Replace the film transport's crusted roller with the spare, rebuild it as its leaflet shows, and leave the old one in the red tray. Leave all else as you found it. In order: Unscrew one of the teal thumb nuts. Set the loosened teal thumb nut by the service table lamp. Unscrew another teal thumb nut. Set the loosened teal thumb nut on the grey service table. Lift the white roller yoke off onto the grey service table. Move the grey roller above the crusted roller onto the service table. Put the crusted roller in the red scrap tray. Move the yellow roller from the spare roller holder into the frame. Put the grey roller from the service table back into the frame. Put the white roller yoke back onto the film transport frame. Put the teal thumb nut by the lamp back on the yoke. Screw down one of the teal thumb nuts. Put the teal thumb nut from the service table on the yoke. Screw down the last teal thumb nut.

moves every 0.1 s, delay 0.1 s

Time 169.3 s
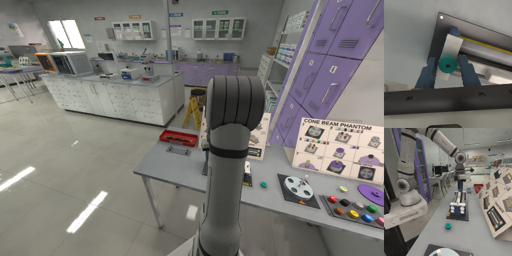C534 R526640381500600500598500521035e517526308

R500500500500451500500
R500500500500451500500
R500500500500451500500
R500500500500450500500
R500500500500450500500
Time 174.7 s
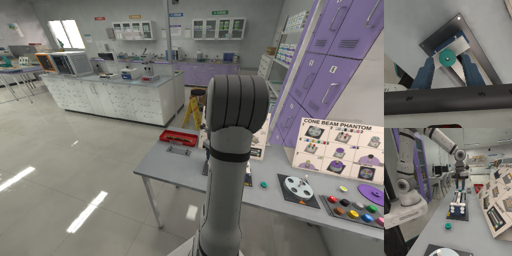C534 R528633380500600500572500569043e518524302

R543490482500476500500
R550494479500466500500
R551498478499459499500
R552501478500453499500
R552503478500450499500
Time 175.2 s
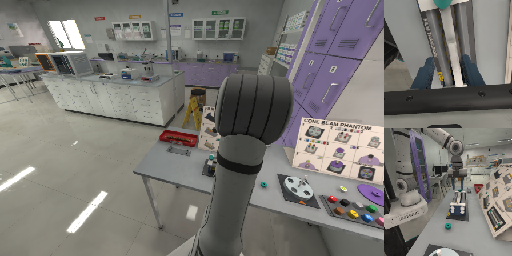C534 R552630370500600500523500597043e523523296

R552506478500449499500
R552509478499449499500
R552512478499452499500
R550516479500456499500
R543521481500463499500
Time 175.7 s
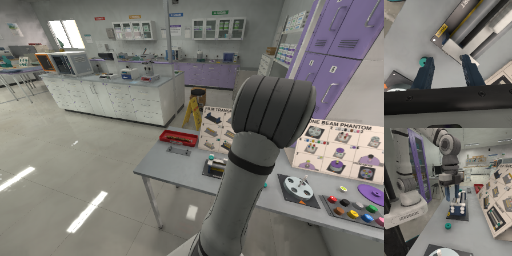C534 R579634358499600500437499578043e532525298

R536524485500472498500
R524523491500481498500
R513520495499489499500
R504512498499495499500
hold
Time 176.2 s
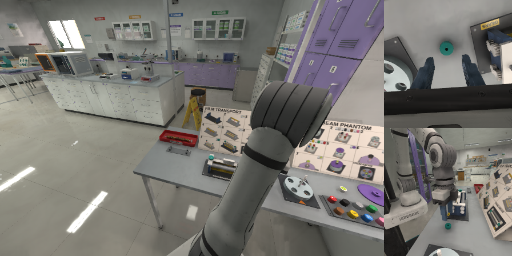C534 R592644353500600500413500549043e540528302

hold
R500500500
hold
hold
hold
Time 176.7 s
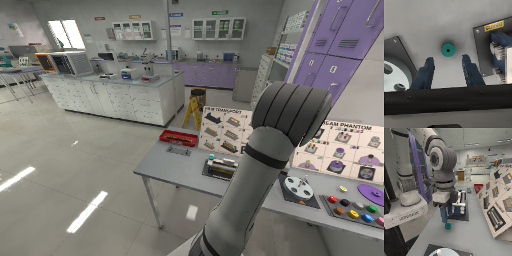C534 R593645352501600500412500548043e541528303

R500501500
hold
hold
hold
R500506500500500501495
R500514500
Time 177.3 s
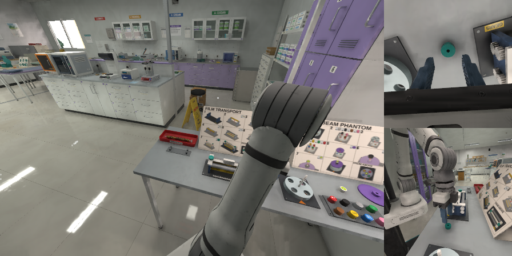C534 R593647353500600500412500548043e542528303

R500523500
R500527499
R500525499
R500518500
R500509500
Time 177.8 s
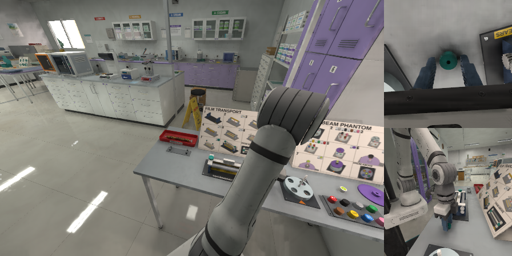C534 R593659352499600500412500548038e547532309

hold
R500500500
R500500500500500500484
hold
hold
hold
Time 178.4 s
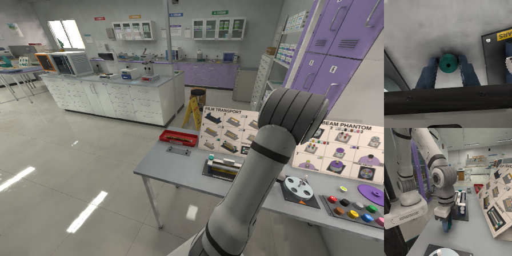C534 R593659352500600500412500548027e548532309

hold
hold
R500499500500500500494
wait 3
R499492500500497500500
R499484501500491500500
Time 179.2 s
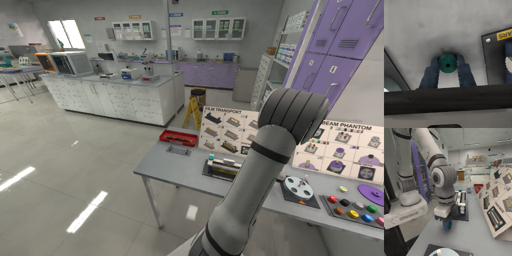C534 R593659352500600500412500548026e548532309

R497479502500476500500
R496478503500462500500
R494478505500452500500
R492478506500448500500
R491480507500446500500
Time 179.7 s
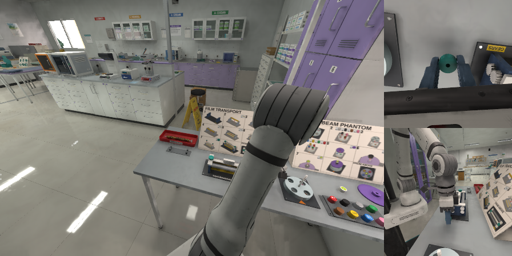C534 R591648354500600500401500488026e541528304

R490481508500445500500
R488482509500445500500
R487482509500446500500
R487484510501446500500
R486485510501445500500
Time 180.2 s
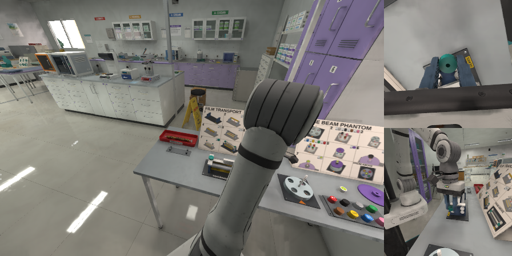C534 R584638358500600500457500410026e534526301

R485487511500445500500
R483489512500446500500
R483492513500449500500
R483496513500454500500
R487505510500468500500
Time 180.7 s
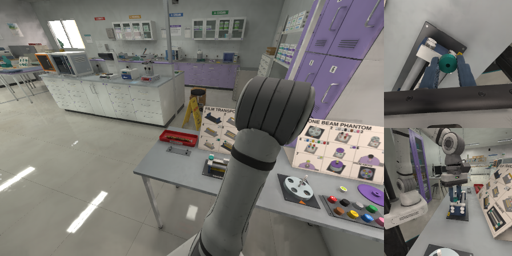C534 R577632364500600500544500410026e531525300

R491512506500482500500
R496509503
R499503501501498500500
hold
hold
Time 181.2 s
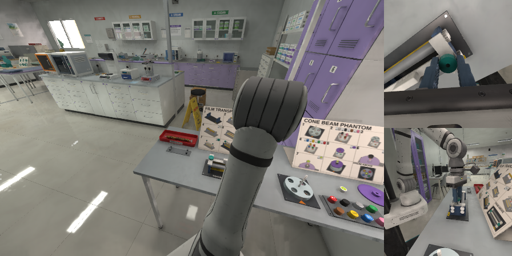C534 R573635367500600500571500429026e531525302

hold
R500501500
R501502501
R501503501
R500504500
R499504499
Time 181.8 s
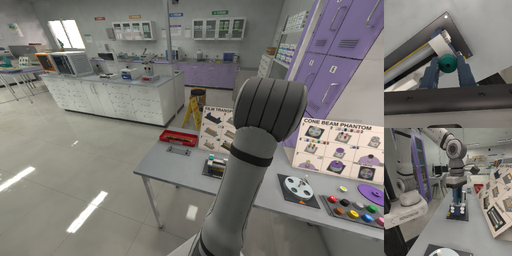C534 R573636367500600500570500429026e531526303

R500504500
R500505500
R500505500
R500505500
R500504500
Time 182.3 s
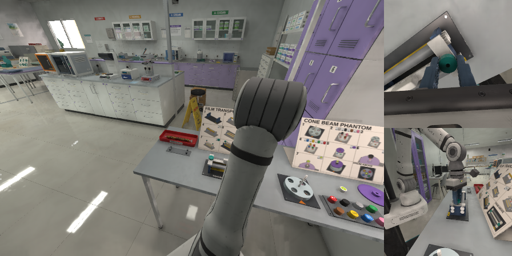C534 R573639367500600500570500429026e532526304

hold
hold
R501501500500523500500
R501501500500546501500
R501501500500556501500
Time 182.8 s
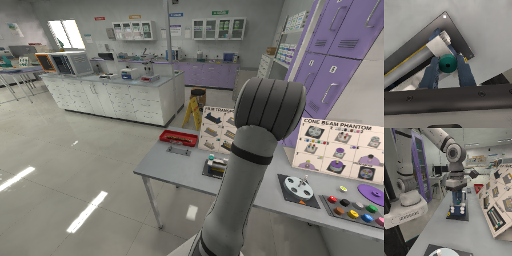C534 R573639367500600500553500415026e532526304

R501501500500557500500
R501501500500557500500
R501501500500557500500
R501501500500557500500
R501501500500558500500
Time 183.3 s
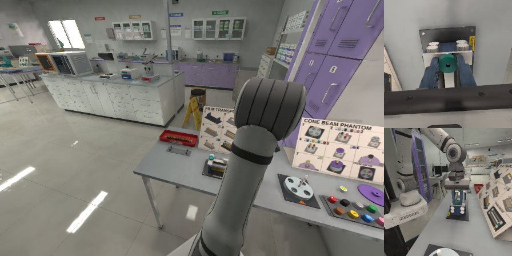C534 R573640367500600500454500411026e532526304

R501501500500558500500
R501501500500557501500
R501501500500557501500
R500501500500557500500
R500501500500557500500
